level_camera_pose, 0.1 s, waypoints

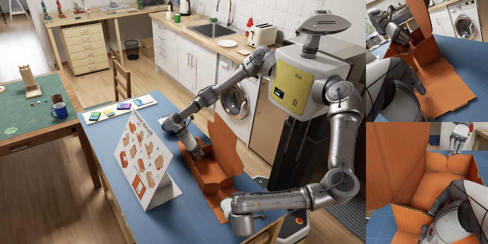R 97 962 1033, 51 84 19, 28 5 -96, 0, tips 19 43 121, 20 57 122, 7 49 68, -10 46 57. L 204 984 670, 13 96 25, 34 19 -92, 27, tips 15 -21 122, 17 -80 124, 7 -47 81, -11 -44 71. Base. Camera 992, -1 59 81, 100 1 0
R524740508551584519528505404000t500500500i500500500m500500500r500500500 L551746417513596525534519408027t500500500i500500500m500500500r500500500 B500500500

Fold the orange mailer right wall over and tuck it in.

R525742509553582519528504404000t503526487i505477484r499499504 L550746419514596525533519408027t500500501i500499500r500500501 B500501500
